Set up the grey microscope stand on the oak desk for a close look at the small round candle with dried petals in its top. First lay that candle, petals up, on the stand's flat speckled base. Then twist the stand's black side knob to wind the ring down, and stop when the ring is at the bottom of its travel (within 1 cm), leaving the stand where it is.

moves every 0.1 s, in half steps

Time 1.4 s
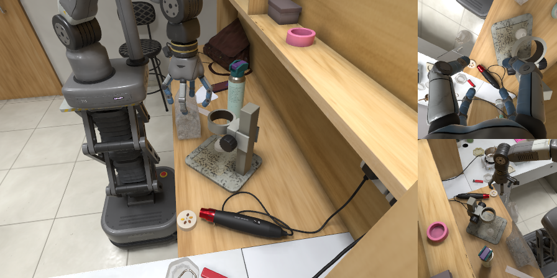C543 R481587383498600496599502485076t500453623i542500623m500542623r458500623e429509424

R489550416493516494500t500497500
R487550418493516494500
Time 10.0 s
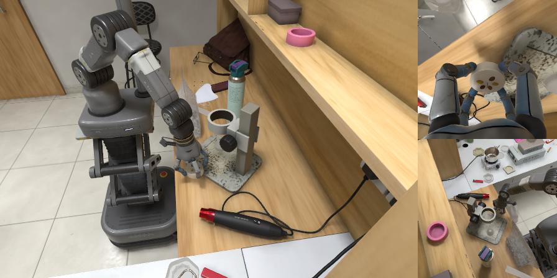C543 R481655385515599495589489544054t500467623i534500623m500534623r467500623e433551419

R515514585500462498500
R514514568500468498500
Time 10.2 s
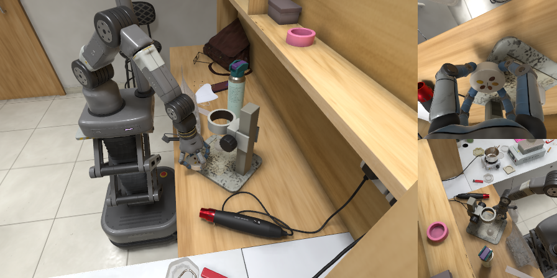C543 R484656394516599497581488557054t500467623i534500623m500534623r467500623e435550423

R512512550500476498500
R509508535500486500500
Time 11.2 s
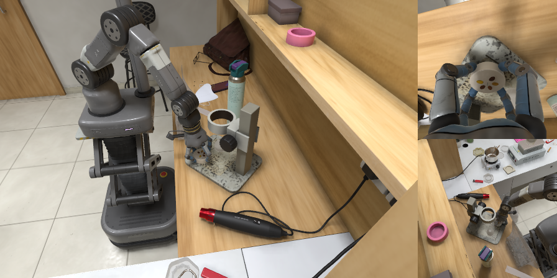C543 R486659403517599499573488567054t500467623i534500623m500534623r467500623e437551426

R498506500
R498508500
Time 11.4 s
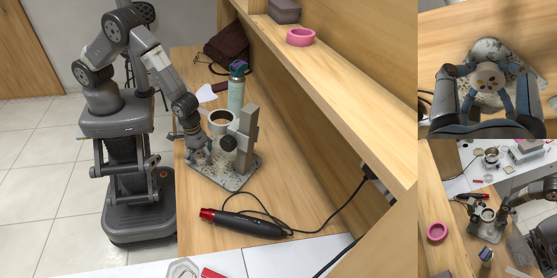C543 R486660403517599499573488567054t500467623i534500623m500534623r467500623e437551426

R498508502
R498508502
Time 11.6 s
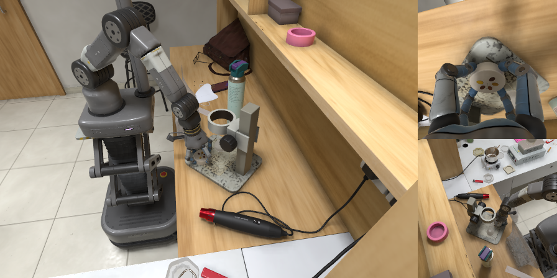C543 R486661403517598499573488567054t500467623i534500623m500534623r467500623e438552425

R498496502
hold
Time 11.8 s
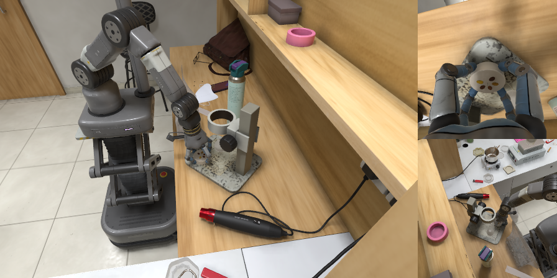C543 R486660403517599499573488567054t500467622i534500623m500534623r467500623e438552426

hold
hold
hold
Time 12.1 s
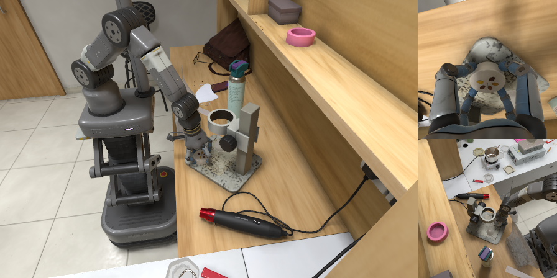C543 R486661403517599499573488567054t500467622i534500623m500534623r467500623e438552426

hold
Rt500506499i491500498m500491498r509500498
Rt500501500i499500500m500499500r501500500
Rt500498500i502500500m500502500r498500500
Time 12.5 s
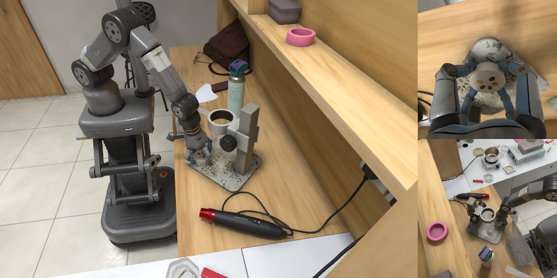C543 R486661403517599499573488567055t500466623i534500623m500534623r466500623e438552426

Rt500496500i504500500m500504500r496500500
Rt500492500i508500500m500508500r492500500
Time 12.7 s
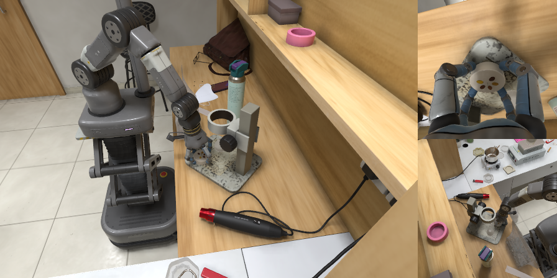C543 R486661403517599499573488567057t500465623i535500623m500536623r465500623e438552426

Rt500492500i508500500m500508500r492500500
Rm500506500r494500500
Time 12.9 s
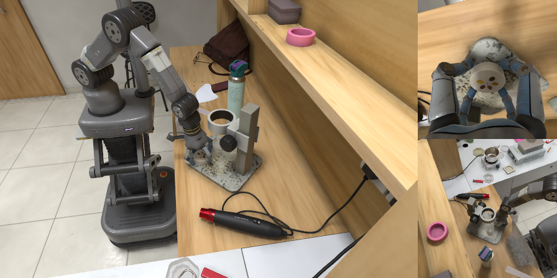C543 R486661403517599499573488567068t500459623i540500623m500541623r460500623e438551426

Ri505500500m500502500
hold
Ri503500500
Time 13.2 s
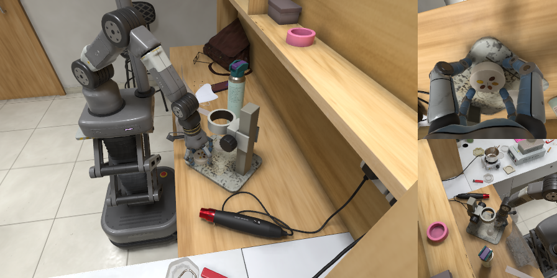C543 R486660403517599499573488567073t500457623i543500623m500543623r457500623e438551426

R496492501502500500500
R488480500504502501500i503500501
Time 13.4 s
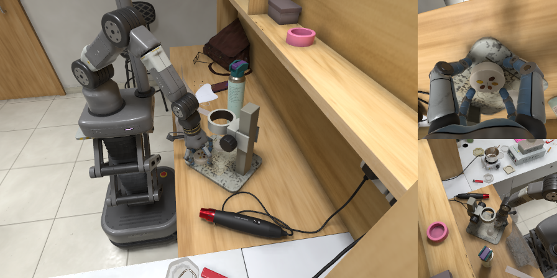C543 R486660403517599500573488567073t500457623i544500623m500543623r457500623e437551426

R474468497510512502500i500500501
R450466494522526504500
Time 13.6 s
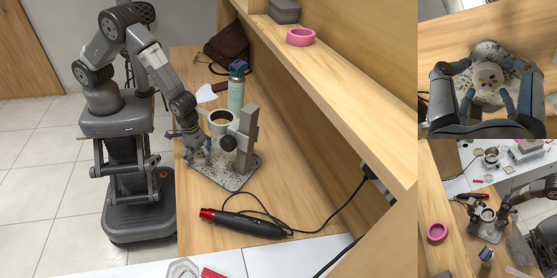C543 R484657402516599502576486564073t500457623i545500623m500543623r457500623e435549425

R440468492534538505500i498500500
R444474492540546504500
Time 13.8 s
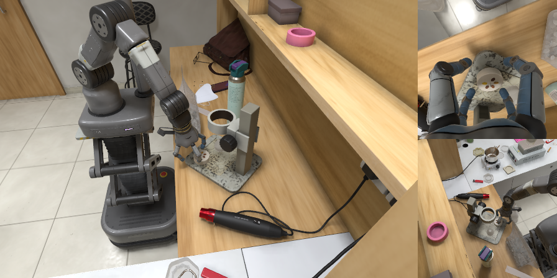C543 R477654402516598512584480550073t500457623i544500624m500543623r457500623e431547423

R459478491543548501500
R474478488544548497500
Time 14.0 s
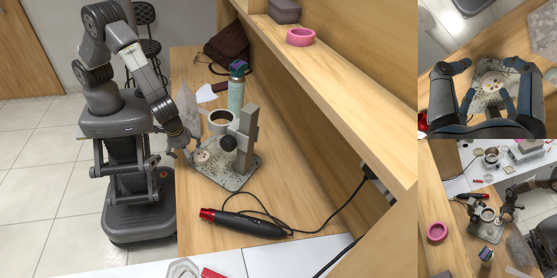C543 R472651401519595525592474530073t500456623i544500623m500543623r457500623e427546419

R487472483544548495500
R504464472542548494500
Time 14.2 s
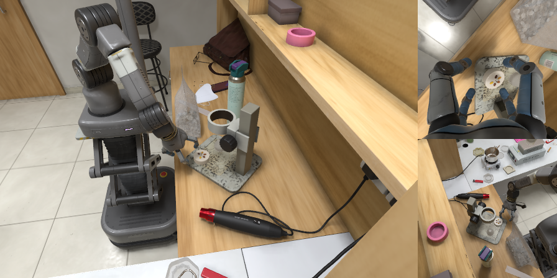C543 R471648400526590536595469508073t500456623i544500623m500543623r457500623e424547415

R520458461543548499500
R535452452544546503500
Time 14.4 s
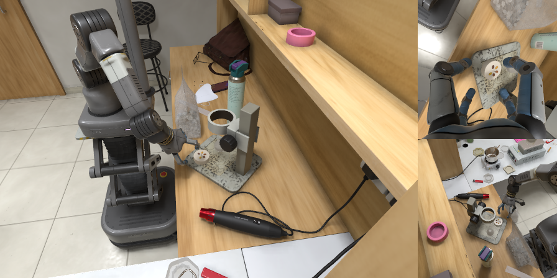C543 R474644395535583544594469485073t500456623i544500623m500543623r457500623e423550411

R543450450545544509500
R546454454544542513500
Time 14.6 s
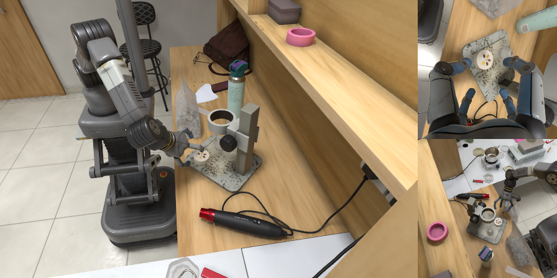C543 R477640391539577550591474469073t500456623i544500623m500543623r457500623e423555406

R547458461546542514500
R544460466549542508500
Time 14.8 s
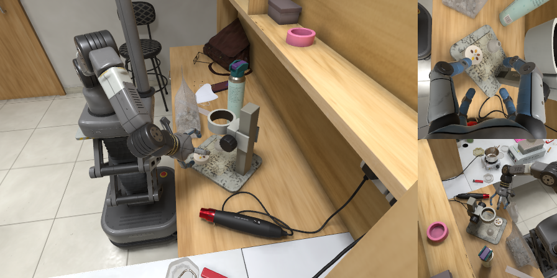C543 R483635386544571556586486451073t500456623i544500623m500543623r457500623e425560402

R539464469549540502500
R539464469549540498500
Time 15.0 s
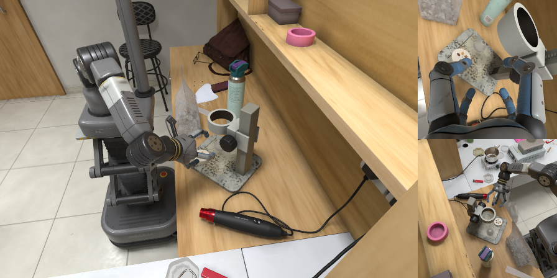C543 R489630381554558561575501433073t500456623i544500623m500543623r457500623e425566399

R539466471548538496500
R536472473541532498500
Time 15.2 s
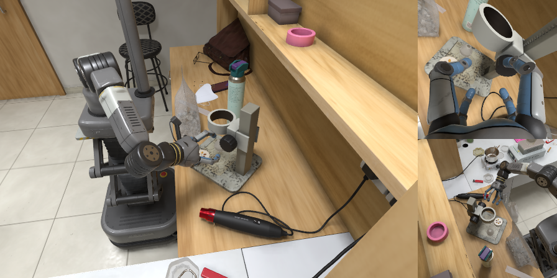C543 R493626378563546562564514425073t500456623i544500623m500543623r457500623e425571396

R529478479533524501500
R521484488522516501500
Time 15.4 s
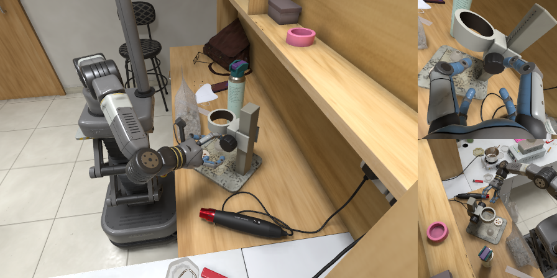C543 R497623375569538562557524421073t500456623i544500623m500543623r457500623e425575395

R513490495514510501500
R504494499506504499500
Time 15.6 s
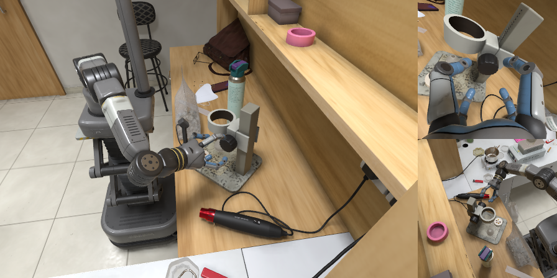C543 R499622374571535561554528421073t500456623i544500623m500543623r457500623e425577395

hold
R498498502
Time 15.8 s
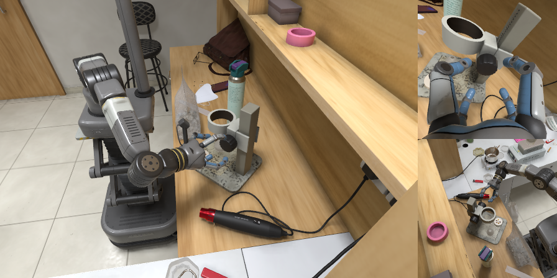C543 R499622374572534561553530421073t500456623i544500623m500543623r457500623e425577395

hold
R501500504t500502500i498500500m500498500r502500500
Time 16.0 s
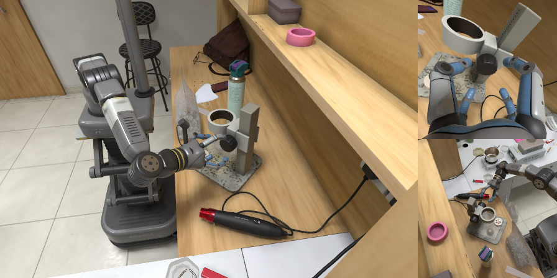C543 R499622374572534561553529421073t500456623i544500623m500543623r457500623e426577395

R508502512t500506500i492500499m500492499r508500499
R516506520t500501500i498500500m500498500r502500500
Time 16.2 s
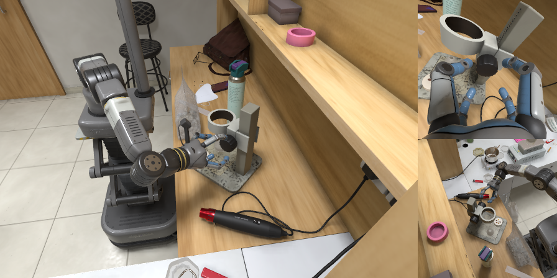C543 R500623375572534561553529421069t500458623i542500623m500541623r459500623e426577395

R525510528t500506499i491500499m500491499r509500499
R528512530500502500500t500501500i500500501m500501500r499500500
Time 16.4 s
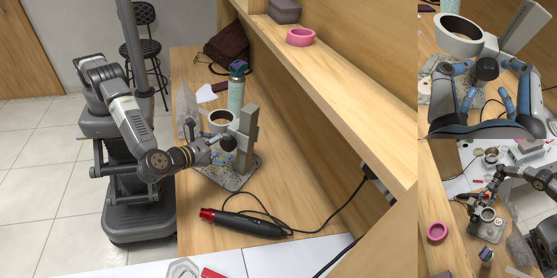C543 R504625379572534561553529421062t500461622i538500623m500537622r463500622e428577396

R525510528
R518506520t500499501i503500500m500503501r497500501
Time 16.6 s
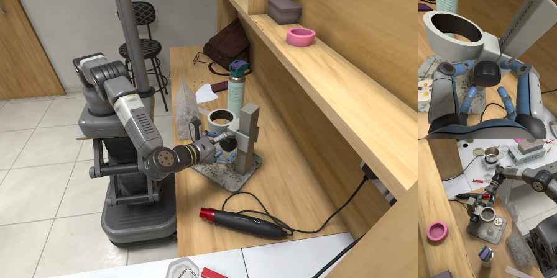C543 R507626381572534560553529420063t500461623i538500624m500538622r462500622e429577397

R511504515
R506502509
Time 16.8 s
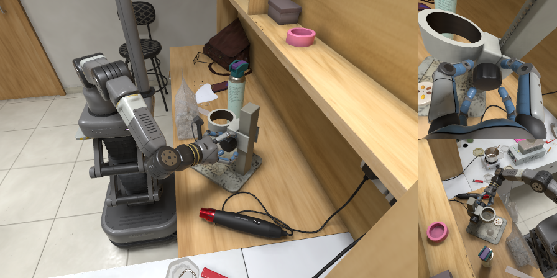C543 R508627382572534560553530420065t500461623i539500623m500539623r460500623e430577398

hold
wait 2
Rt500505500i495500500m500495500r505500500
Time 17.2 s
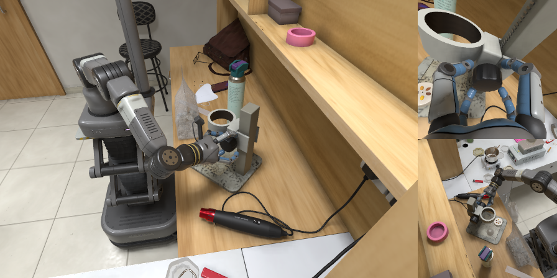C543 R508627382572534560553529420065t500461623i540500623m500539623r460500623e431577398

hold
Rt500505500m500495500r505500500
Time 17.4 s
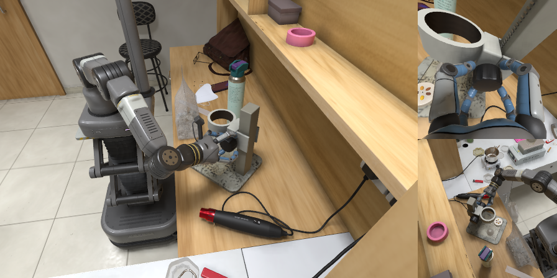C543 R508627382572534560553529420059t500464623i537500623m500537623r463500623e431577398

Rt500505500i495500500m500495500r505500500
Rt500501500i495500500m500495500r505500500
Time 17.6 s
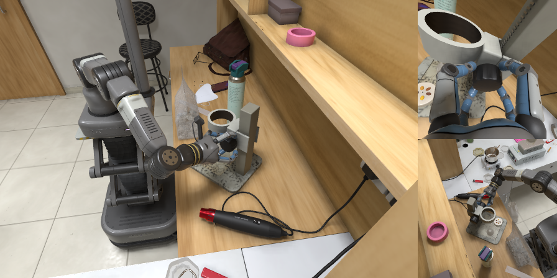C543 R508627382572534560553529420054t500466624i534500623m500533623r466500623e431577398

Ri495500500m500494500r505500500
Ri500500501m500494500r505500500
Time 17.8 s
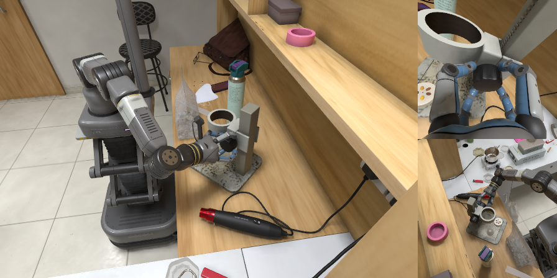C543 R508627382572534560553529420051t500466624i533500623m500530623r469500623e431577398

Ri501500500m500494500r505500500
Rt500502499i498500499m500498499r501500499
Rt500507498i489500497m500492497r508500497
Rt500513496i482500495m500485494r515500494
Rt500516495i479500493m500479492r521500492
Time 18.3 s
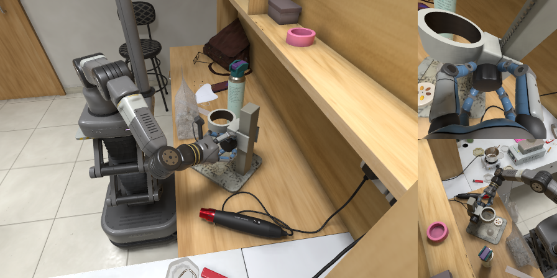C543 R508627382572534560553529420049t500466623i532500623m500528623r470500623e431577398

Rm500480492
hold
Rr519500493
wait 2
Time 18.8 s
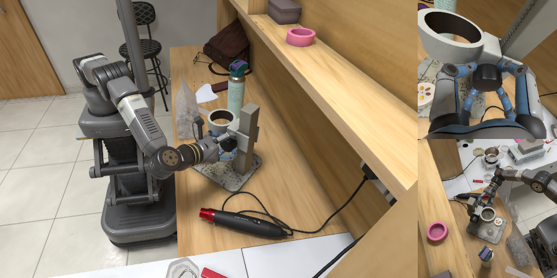C543 R509627382572534560553529420047t500467623i531500623m500527623r471500623e431577398

R496498501490500488500
R495502503479500475500
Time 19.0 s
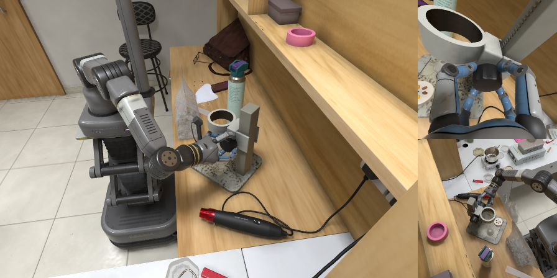C543 R508627382573533560554525420047t500467623i531500623m500527623r471500623e430576398

R495504503467500462500
R495506503459500451500
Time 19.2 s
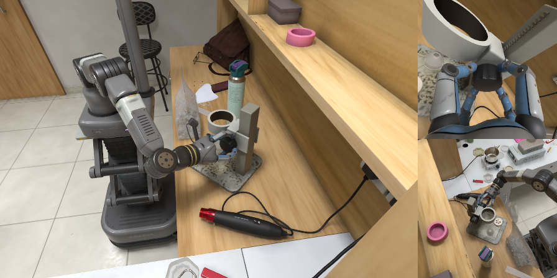C543 R508628383579528555557502418047t500467623i531500623m500528623r471500623e430574398

R495506503456502448500
R496508501456502448500
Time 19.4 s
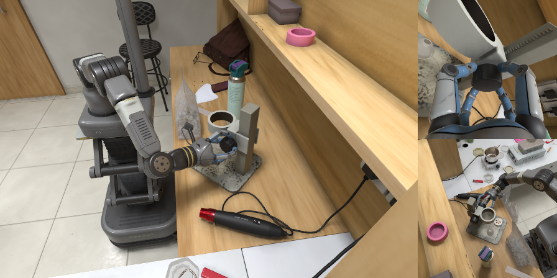C543 R508628383584520550554477419047t500467623i531500623m500528623r471500623e429574398

R496508501456500448500
R496508501456500448500
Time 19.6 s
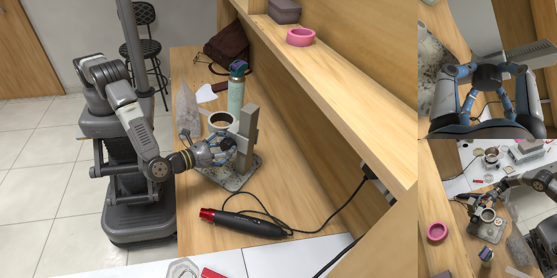C543 R508629383586514549550459423047t500467623i531500623m500528623r471500623e429576398

R496508501456502448500
R496510501458502448500
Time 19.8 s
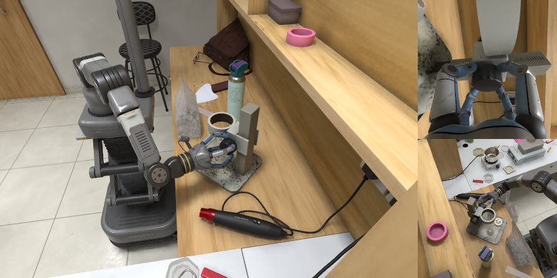C543 R508630383588502547536434435047t500467623i531500623m500528623r471500623e430579397

R496510501456500448500
R496510499458500448500
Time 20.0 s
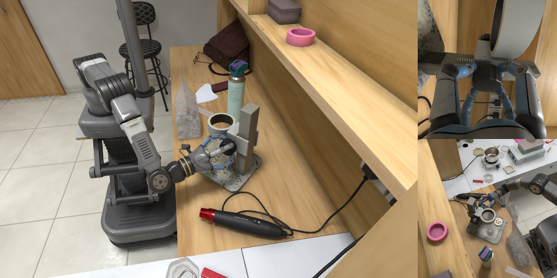C543 R508631383588493548522418447047t500467623i531500623m500528623r471500623e430585396

R496508499464502456500
R496506499472502466500
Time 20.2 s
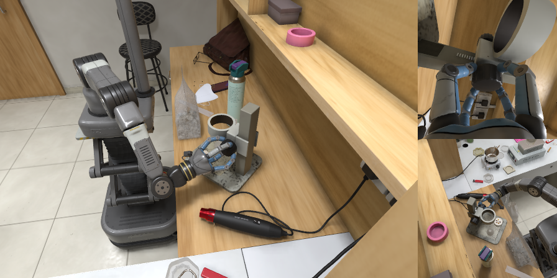C543 R508632383586487549511411456047t500467623i531500623m500528623r471500623e431591395

R496504499484502480500
hold
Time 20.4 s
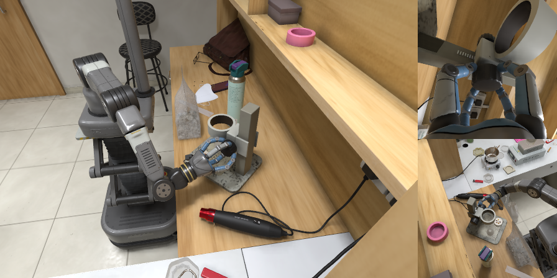C543 R508632383585483549503407463047t500467623i531500623m500528623r471500623e431594395

hold
R498498502500500500500
hold
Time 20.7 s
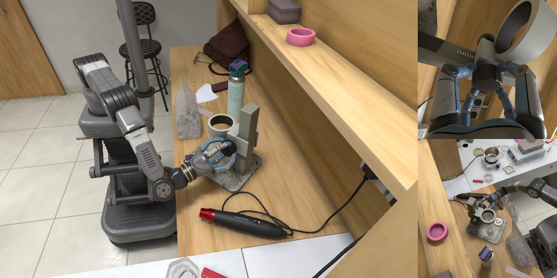C543 R508632383585483549503407463047t500467623i531500623m500528623r471500623e431594395

hold
hold
R498496502500500500500
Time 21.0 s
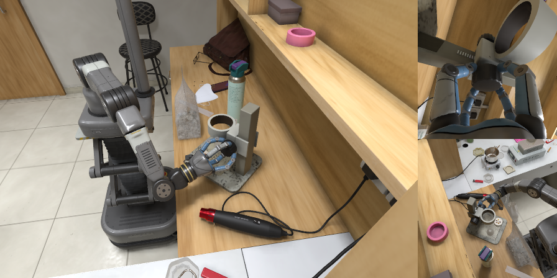C543 R508632383585483550503407463047t500467623i531500623m500528623r471500623e431594395

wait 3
Rt500514496i481499494r519499493
Rt500507498i491499498m500491497r509499497
Rt500499500i501500500m500501500r499500500
Rt500498500i502500500m500502500r498500500
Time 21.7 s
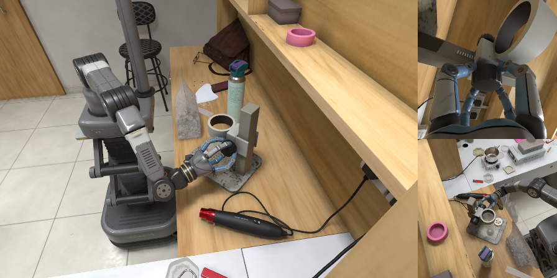C543 R508632383585483550503407463048t500466623i532500623m500528623r471500623e431594395

Rt500496500i504500500m500504500r496500500
Rt500494500i506500500m500510500r492500500
Rt500494500i506500500r492500500
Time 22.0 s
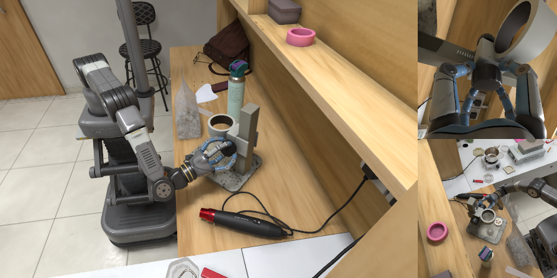C543 R508632383585483550503407463056t500463623i535500623m500532623r467500623e431594395

Rt500499500i503500500m500507500r494500500
R498498502m500503500
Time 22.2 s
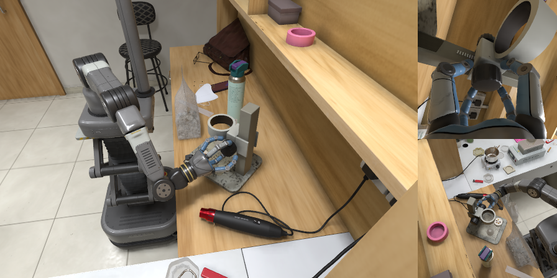C543 R508632383585483550503407463064t500460623i538500623m500538623r462500623e431594395

R498498502510500510500r499500500
R496498501523502527500
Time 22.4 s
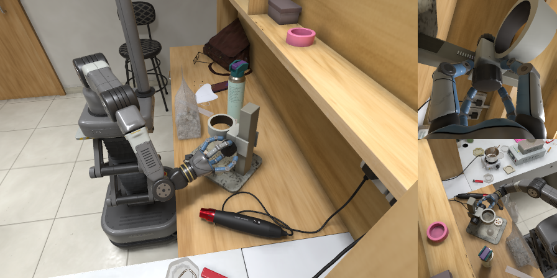C543 R508632383586484549506408460064t500461623i538500623m500538623r462500623e431593395

R496498501532500541500
R498496502541500549500
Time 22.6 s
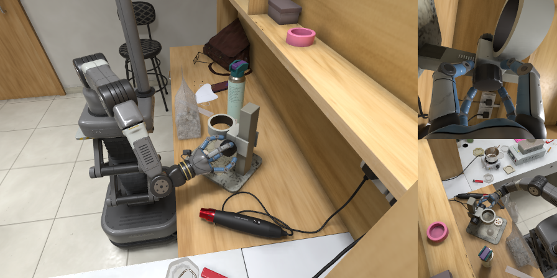C543 R508632383587489547515413452063t500462623i538500623m500538623r462500623e431588396

R498494502547500559500
R498492502552498564500
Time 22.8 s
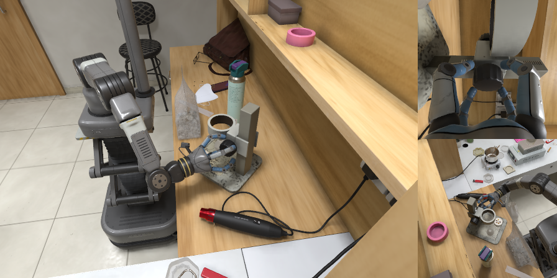C543 R508632383589502546535433435063t500462623i538500623m500538623r462500623e430582396

R500492502554498566500
R500494502554500566500
